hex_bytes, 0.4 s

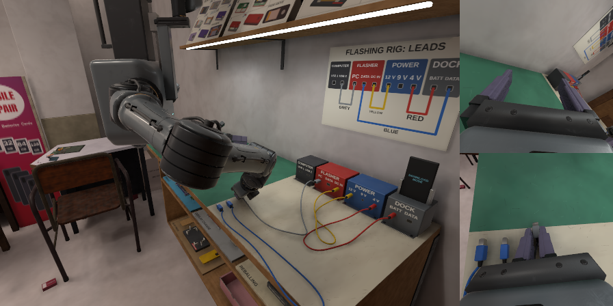R 26 456 758, -22 72 66, 81 -24 54, 15. L 68 374 1147, 99 7 -11, -6 -47 -88, 94. Base. Camera 478, -1 36 93, 100 3 0

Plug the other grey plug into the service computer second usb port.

7F98128068B97E98C4D8E800800800800800800000800800800
